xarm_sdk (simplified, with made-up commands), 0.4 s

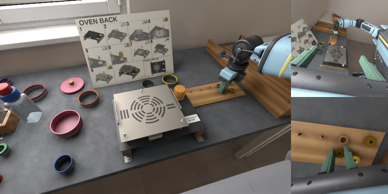R 550 -481 824, -1 0 -100, 36 -93 0, 24. L 499 209 1220, 0 -95 -33, -100 0 0, 110. Base. Head -14 49. Camera 198 -19 1285, 64 -16 -75, -25 -97 0
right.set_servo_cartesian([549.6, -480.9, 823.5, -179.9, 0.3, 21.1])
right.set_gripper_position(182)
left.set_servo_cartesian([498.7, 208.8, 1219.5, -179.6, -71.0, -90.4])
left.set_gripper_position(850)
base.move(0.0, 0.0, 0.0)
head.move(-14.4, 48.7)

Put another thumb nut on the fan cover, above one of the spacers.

right.set_servo_cartesian([550.6, -458.1, 866.0, -179.9, 0.3, 26.5])
right.set_gripper_position(0)
left.set_servo_cartesian([498.7, 208.7, 1219.6, -179.6, -71.0, -90.4])
base.move(0.0, 0.1, 0.0)
